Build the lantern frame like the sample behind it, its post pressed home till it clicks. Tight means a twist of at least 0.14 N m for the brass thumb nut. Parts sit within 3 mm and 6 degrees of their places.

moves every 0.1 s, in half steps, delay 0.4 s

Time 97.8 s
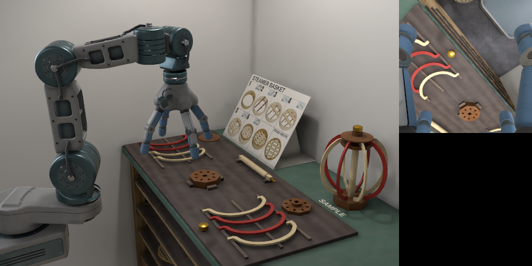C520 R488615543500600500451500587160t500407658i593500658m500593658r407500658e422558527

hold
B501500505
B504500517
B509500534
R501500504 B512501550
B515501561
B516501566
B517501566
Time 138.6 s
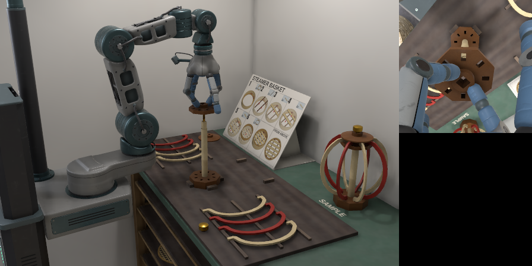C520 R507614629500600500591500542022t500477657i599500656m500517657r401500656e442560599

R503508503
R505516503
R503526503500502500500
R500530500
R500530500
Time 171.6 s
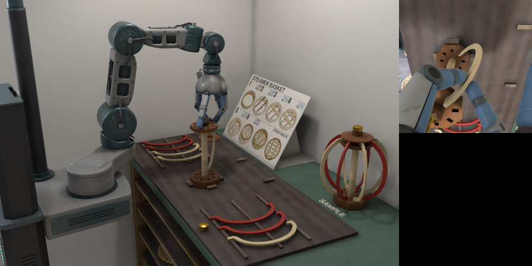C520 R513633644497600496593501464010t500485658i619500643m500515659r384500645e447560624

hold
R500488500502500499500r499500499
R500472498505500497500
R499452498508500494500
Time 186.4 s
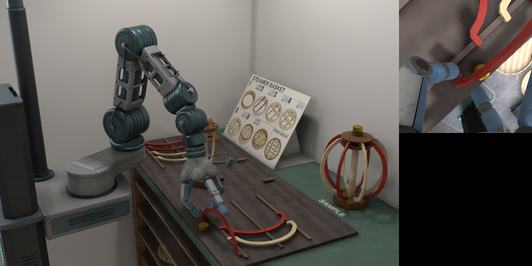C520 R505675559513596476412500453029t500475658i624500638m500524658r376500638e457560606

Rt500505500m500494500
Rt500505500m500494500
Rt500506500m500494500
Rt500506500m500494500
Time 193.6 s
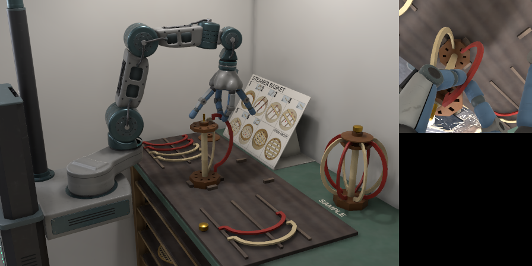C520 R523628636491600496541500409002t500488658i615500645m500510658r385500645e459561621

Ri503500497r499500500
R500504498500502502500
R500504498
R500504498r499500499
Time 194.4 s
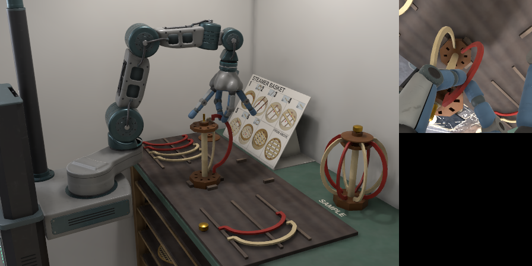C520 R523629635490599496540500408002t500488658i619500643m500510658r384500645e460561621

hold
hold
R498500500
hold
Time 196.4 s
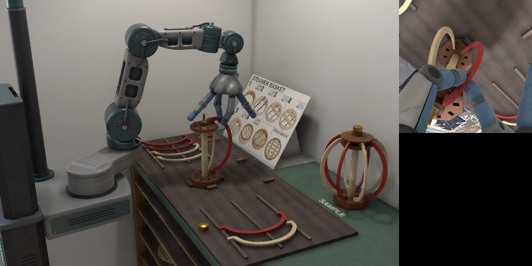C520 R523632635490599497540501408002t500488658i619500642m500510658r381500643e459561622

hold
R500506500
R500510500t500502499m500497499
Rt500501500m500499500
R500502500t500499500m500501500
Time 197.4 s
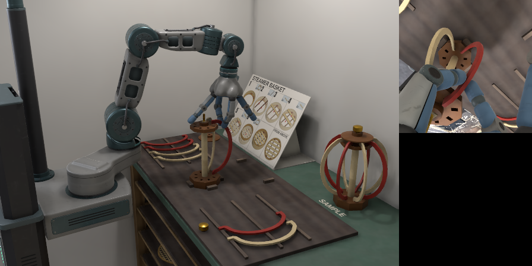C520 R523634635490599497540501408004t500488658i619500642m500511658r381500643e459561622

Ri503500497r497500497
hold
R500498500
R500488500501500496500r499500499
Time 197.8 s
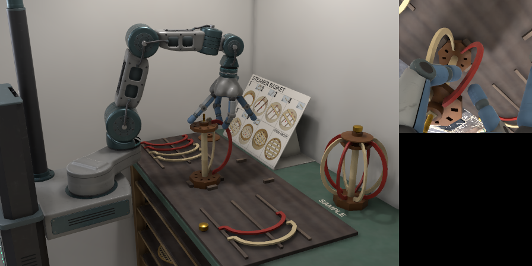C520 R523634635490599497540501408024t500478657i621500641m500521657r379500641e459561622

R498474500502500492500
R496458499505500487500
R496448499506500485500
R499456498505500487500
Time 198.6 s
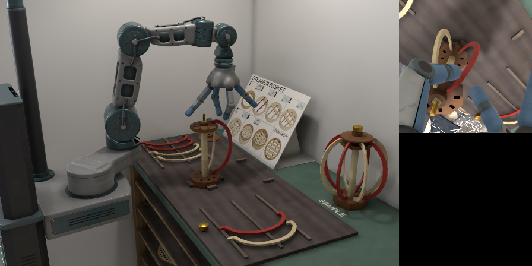C520 R522624635499600500540500408026t500478658i624500638m500523657r376500638e453560620

R523518438499452498500
R534536416496436499500
R538544400494422501500
R539550394494414501500
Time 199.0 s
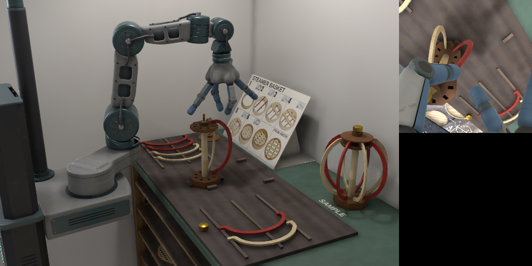C520 R524620632505600503549500413026t500478658i624500638m500523657r376500638e449559619

R542550389496412501500
R543552387496412501500
R540550388496410501500
R540550390496408499500
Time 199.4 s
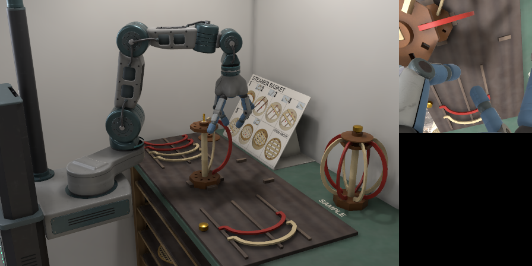C520 R531630610504600502589498455026t500478658i624500638m500523657r376500638e457559613

R542548391496408499500
R542546393496408499500
R538544398496408501500
R537542402498406500500
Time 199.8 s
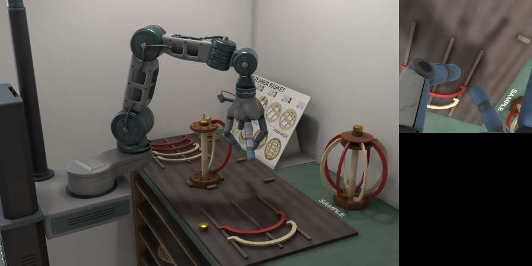C520 R539639589502600502599498511026t500478658i624500638m500523657r376500638e467560605

R536538406498406500500e552526442
R533534411498406500500
R531530419498406500500
R530526423499408498500
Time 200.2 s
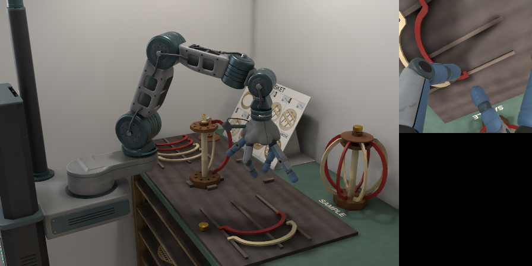C520 R548650563500600501563499578026t500478658i624500638m500523657r376500638e483565589

R527526426500410498500
R523526438500422498500
R518528449500438498500
R512536468499458498500
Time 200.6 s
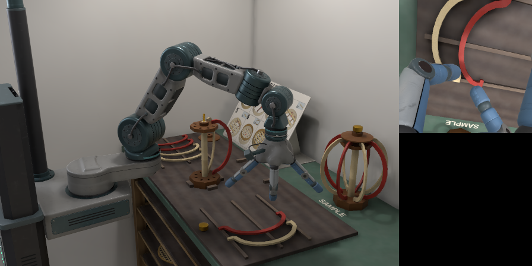C520 R554657545500600500499500600026t500478658i624500638m500523657r376500638e493570576

R506546483498478500500
R503544495498492500500
R500534500
R500518502
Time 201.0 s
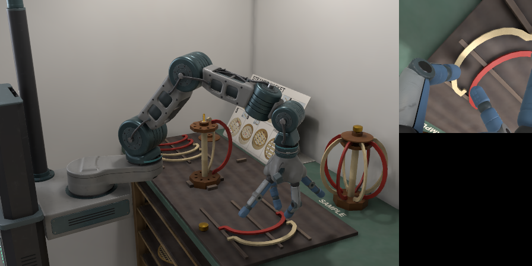C520 R558664534500600501454499589026t500478658i624500638m500523657r376500638e498575566

hold
R500500500
hold
R498502500
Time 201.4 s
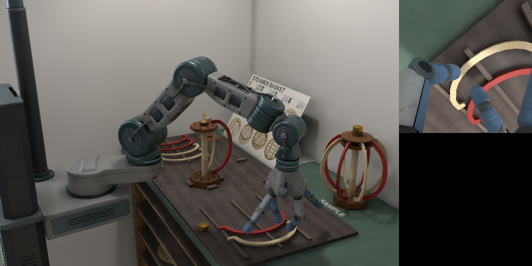C520 R559671533500600500450500587026t500478658i624500638m500523657r376500638e501577565

R498512500
R497526497
R495538497
R495542497500502500500
R497538497
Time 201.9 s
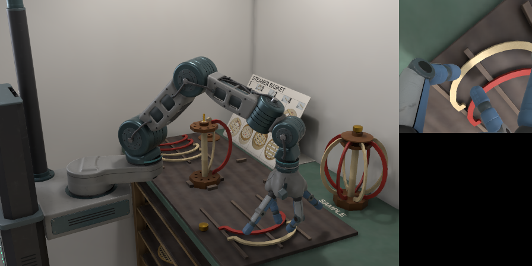C520 R559671533500600500450500587026t500478658i624500638m500523657r376500638e501577565

R498530500
R498516500
hold
hold
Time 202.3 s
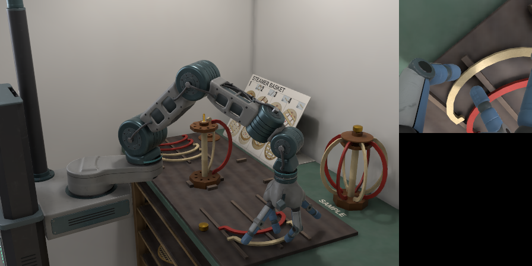C520 R558679533500600500451500587026t500478658i624500638m500523657r376500638e502579564

Rt500505500m500496500
hold
Rt500506500m500496500
Rt500506500m500495500
Rt500506500
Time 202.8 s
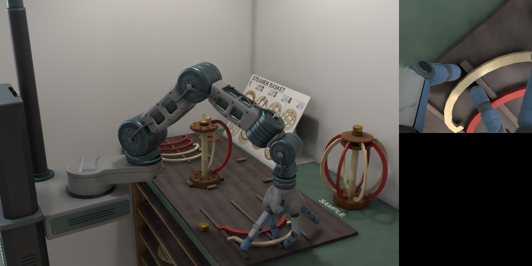C520 R557682532500600500451500587026t500478658i624500638m500523657r376500638e503580563

Rt500506500m500495500
Rt500501499m500499499
Rt500503498i499500501m500494497r501500501
Ri496500504r504500504
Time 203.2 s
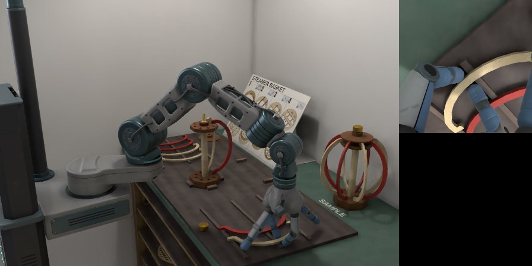C520 R557682532500600500451500587013t500485658i624500638m500517657r376500638e503580563

Rt500504498i494500505r506500505
Rr506500505
Ri496500504
Ri494500504r505500504
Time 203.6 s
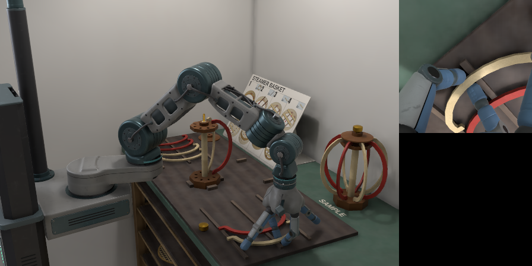C520 R557682532500600500451500587010t500487658i623500639m500516657r377500639e503580563

R500498500i495500504r505500504
R500486500
R500470500i496500503
R500450500i499500501
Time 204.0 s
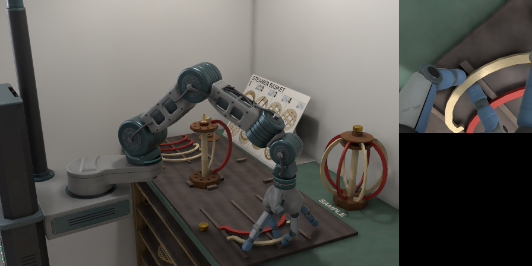C520 R557682532500600500451500587009t500488657i616500645m500516657r383500645e503580563

R500436500500504500500
R496436501502518500500
R491446504502536499500i503500498r499500499
R485460505503562497500e477486519
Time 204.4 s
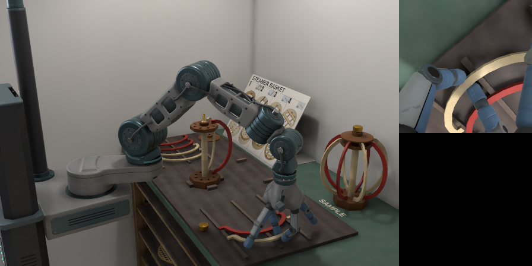C520 R557676532500600500451500587009t500488657i612500648m500516657r387500648e501578564

R480472506503584497500
R478480507505596497500r502500501
R476486505507600496500
R474488504507602497500i501500499r504500502
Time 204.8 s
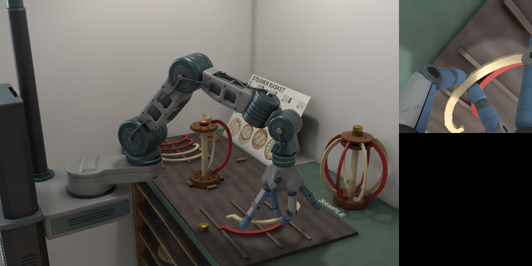C520 R556666533502600500469500595009t500488657i613500647m500516657r387500647e498574566

R475488509509600498500
R476488507509600498500
R476486505511602498500
R476486505513602499500
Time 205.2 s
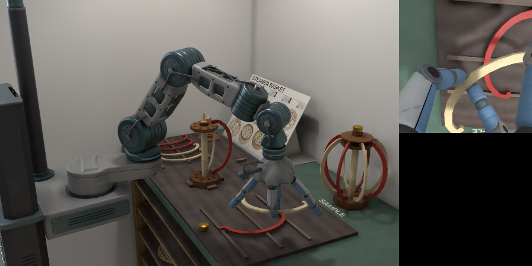C520 R551662534506600502539496592009t500488657i615500646m500516657r389500648e492571570

R476488507513602497500
R476488507515600497500
R473486508517600498500
R474486506519600498500
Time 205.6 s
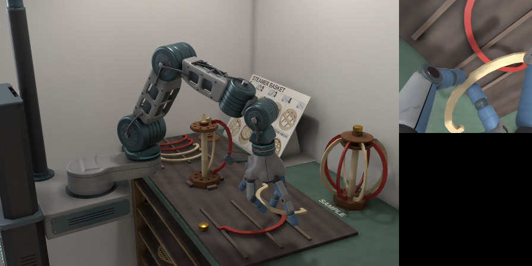C520 R546658536510599503594489532009t500488657i616500646m500516657r391500649e485567573

R473488508521600497500
R471488510526598496500
R469488509530596495500
R467488509532590493500
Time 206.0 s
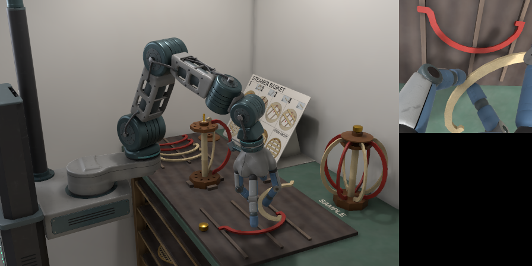C520 R540656537516599505590488458009t500488657i616500646m500516657r391500649e479565576

R469488509534584494500
R468490513537578492500
R466490513540572489500
R471492512538558488500
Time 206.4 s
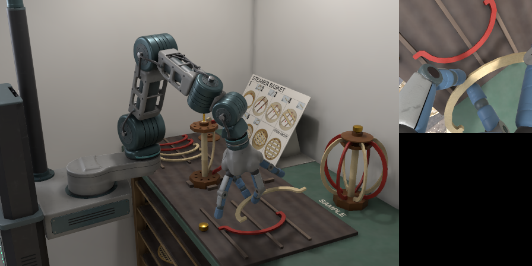C520 R534653540526596511540499408009t500488657i616500645m500516657r391500649e472562579

R475494511533542489500
R484498507524528493500
R488498506518518494500
R482500508525522489500
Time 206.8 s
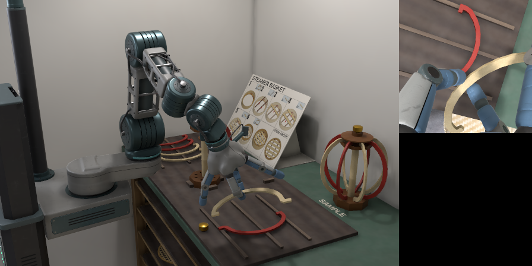C520 R529651542539590518494522403009t500488657i616500645m500516657r391500649e467560580

R473502510537532484500
R465508510550536481500
R463514510557536476500e474522416
R466520504556530472500e463538393
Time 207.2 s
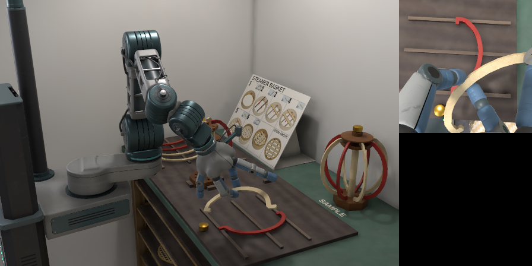C520 R525650545551582525475542413009t500488657i616500645m500516657r391500649e463560577

R469528503552520469500e450558373
R474540496549512466500t500503499m500494497e440580354
R475550492546508463500
R478554489542506461500
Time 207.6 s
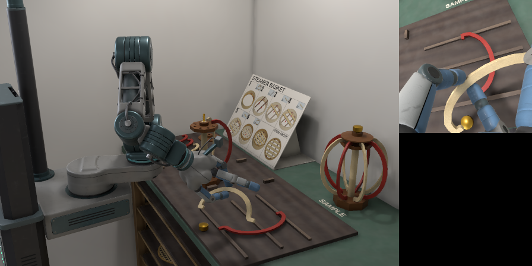C520 R519652547569563535465572440009t500488657i616500645m500516657r391500649e460562567

R479554491538504460500
R486542497528502469500
R492528498519500482500
R496514501510500492500
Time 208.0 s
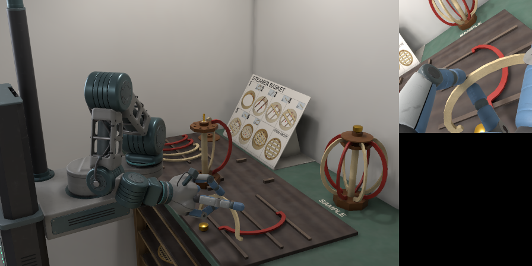C520 R513661546587523544488596475009t500487658i616500645m500516657r391500649e443587530

hold
R500500500
hold
hold
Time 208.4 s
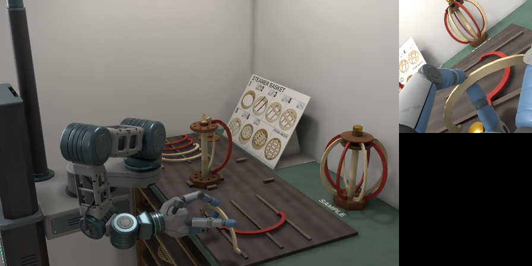C520 R511667545589501545504599490009t500487658i616500645m500516657r391500649e435606518

hold
R500506500499500496500e493514488
R498512500500500492500e491528477
R498514500e490526483
R500512500499500498500m500496498e498514489
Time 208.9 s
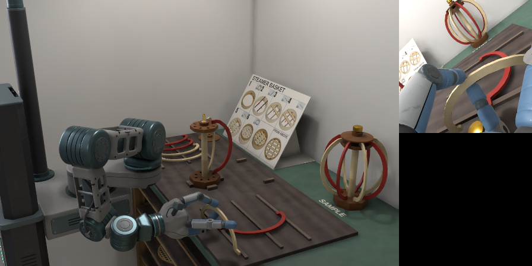C520 R511667545589501545504599490009t500487658i616500645m500516657r391500649e434607517

Rt500501500m500499500e500504492
Rt500499500m500501500
R498500500t500497500m500503500
Rt500495500m500505500
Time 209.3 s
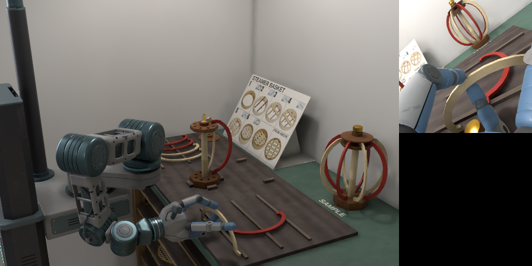C520 R511669545589497545508599490009t500487658i616500645m500516657r391500649e433612514

Rt500483499i504500497m500515500r493500495
Rt500486499i506500495m500511500r491500494
Ri506500495r491500494
Ri505500495r493500495
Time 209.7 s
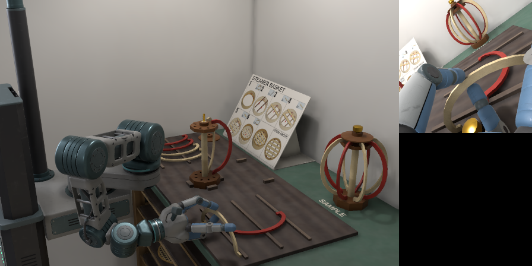C520 R511669545589497545508599490013t500485658i616500645m500518657r391500649e432612513

Rm500505501r493500495
R500502500500500502500m500506501
R498500500498500510500m500507501
R497498497493500523500i501500499m500507501r499500499
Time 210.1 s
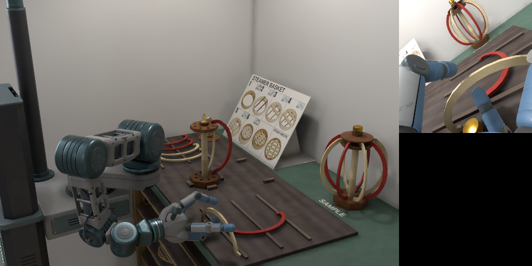C520 R511669545589497545508599489036t500470657i621500641m500526657r382500643e432612513

R495492497485500540500m500506501r499500499
R496486499477500554500m500500501
R497484503473504562500m500498500e576346641
R498486508471506561500m500497499e578370674
